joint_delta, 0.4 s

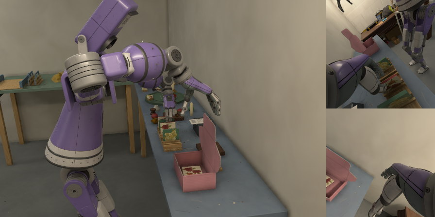R joints 17 114 8 126 93 -57 44, 391 -314 1228, 0 0 -100, 100 0 0, 96, tips 15 -12 123, 21 106 124, 4 106 125, -13 107 122. L joints 56 66 -56 67 115 -80 -101, 397 404 924, 0 0 -100, 0 100 0, 22, tips 15 -28 124, 24 -65 125, 6 -65 125, -10 -40 66. Torso joints 521. Base. Camera 113 -1343 1624, 14 93 -34, 99 -16 -3

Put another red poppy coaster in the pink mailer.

L482472499459493514469500t500500500m500499500r500499499 B500500500
